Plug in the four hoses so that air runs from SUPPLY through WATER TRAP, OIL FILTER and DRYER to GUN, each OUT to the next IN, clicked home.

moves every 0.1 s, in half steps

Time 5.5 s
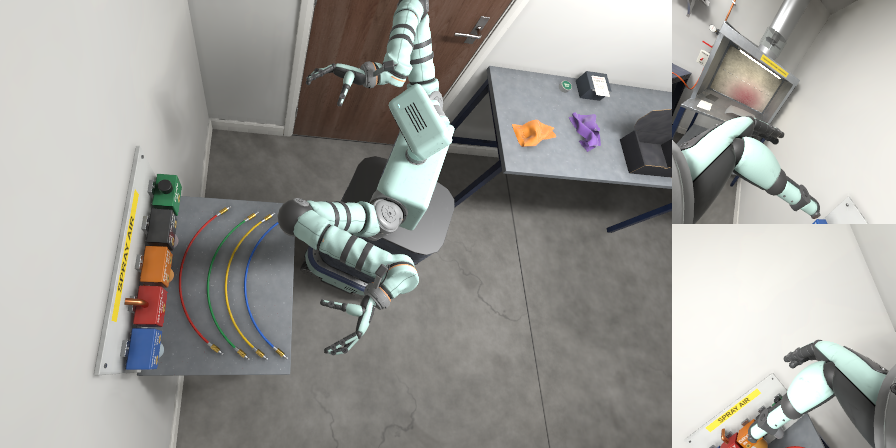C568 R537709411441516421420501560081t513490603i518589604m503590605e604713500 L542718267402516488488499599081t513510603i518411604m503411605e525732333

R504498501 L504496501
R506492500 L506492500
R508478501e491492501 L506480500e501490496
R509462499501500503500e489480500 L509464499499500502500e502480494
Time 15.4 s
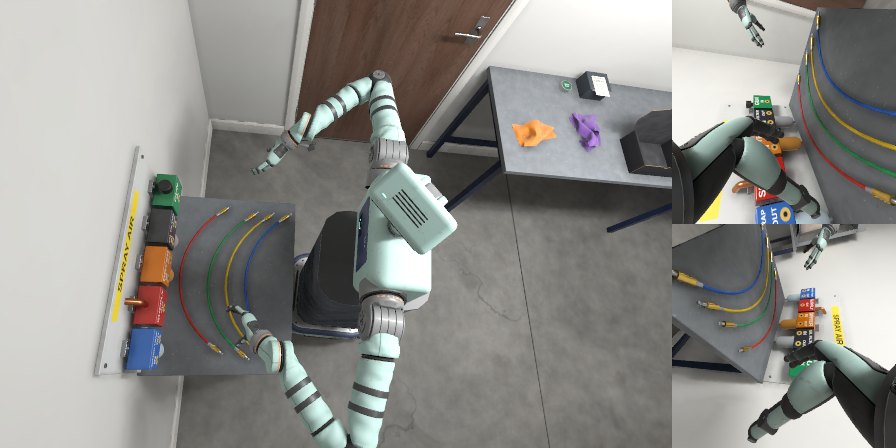C568 R498802402441579518460491409081t513490603i518589604m503590605e588763463 L490803268440580491528510405081t513510603i518411604m503410605e567756195

B510544527
B509535522
B507526517
B504517511
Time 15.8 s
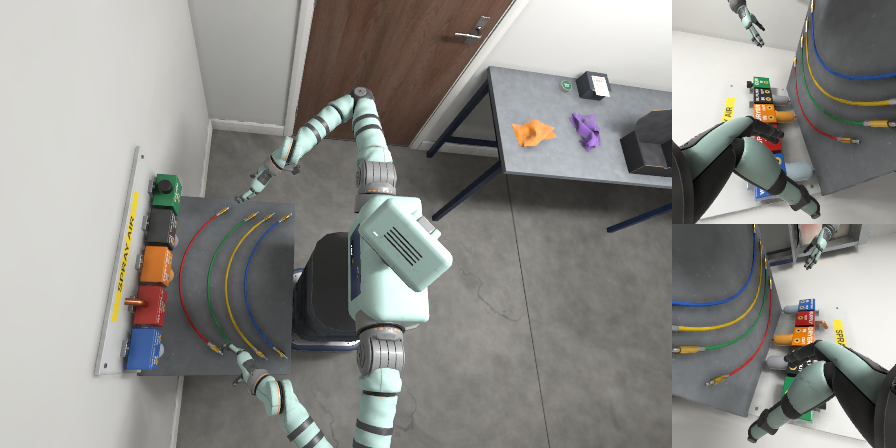C568 R488802379440579514466491406081t513490603i518589604m503590605e574762447 L489803245441580487535510407081t513510603i518411604m503410605e572756178

B502507504
hold
hold
hold
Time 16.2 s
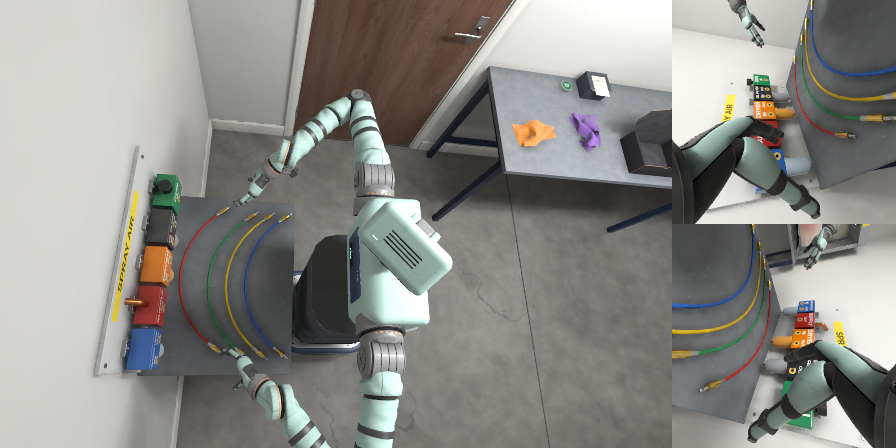C568 R488803378440579513467490406081t513490603i518589604m503590605e572762445 L489802243441579486535510407081t513510603i518411604m503410605e572756176

hold
hold
hold
hold
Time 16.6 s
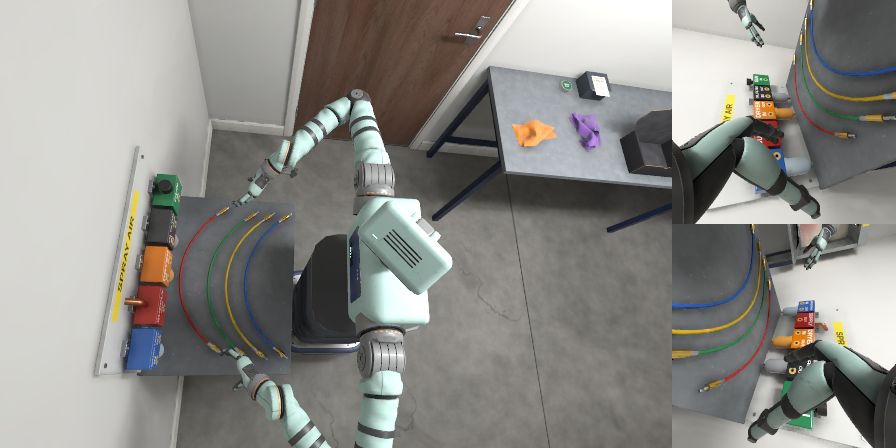C568 R487802378440579513467490406081t513490603i518589604m503590605e572763445 L489803243441579486535510407081t513510603i518411604m503410605e572756176

hold
hold
E493503
E471513
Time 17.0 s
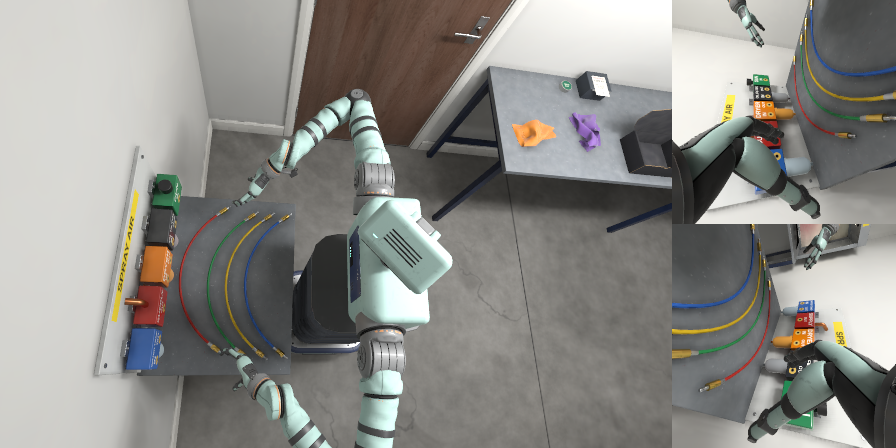C568 R487803378440579513467490406081t513490603i518589604m503590605e572763445 L489802243441579486535510407081t513510603i518411604m503410605e572756176

E439528
E407544
E385554
E380556
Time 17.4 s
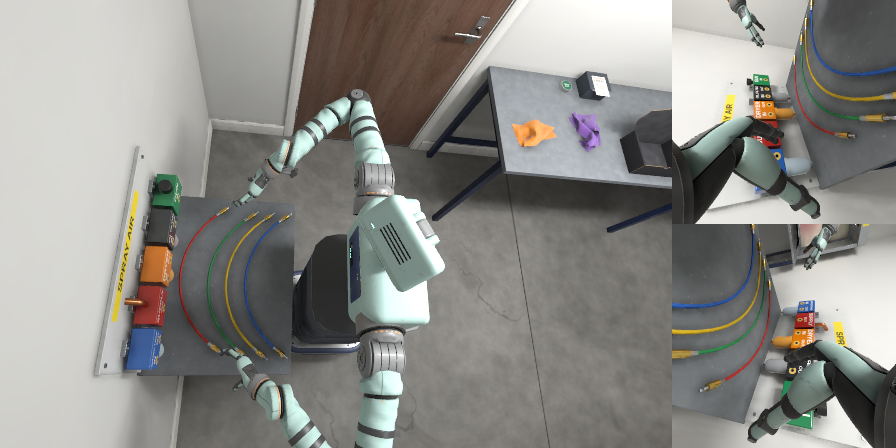C568 R487802378440579513467490406081t513490603i518589604m503590605e572763445 L489803243441579486535510407081t513510603i518411604m503410605e572756176

E393550
E422536
hold
hold
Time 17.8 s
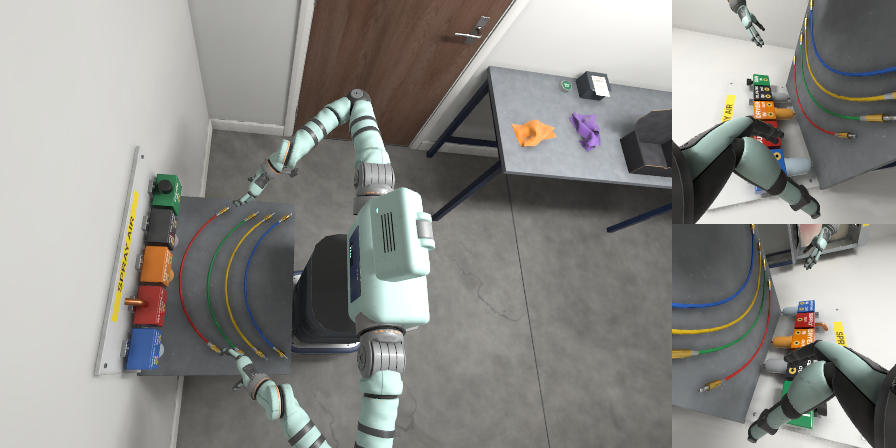C568 R487803378440579513467490406081t513490603i518589604m503590605e572763445 L489802243441579486535510407081t513510603i518411604m503410605e572756176

hold
hold
hold
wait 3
Li499500500m500510501
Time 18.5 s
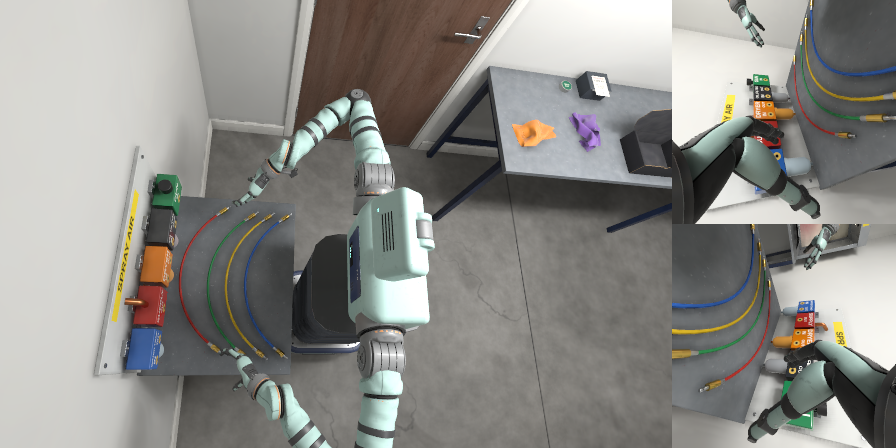C568 R487803378440579513467490406081t513490603i518589604m503590605e572763445 L489802243441579486535510407081t513510603i518411604m503411605e572756176

Li497500500m500537490
Li496500500m501550470
Li496500500m502540461
Lm502520468
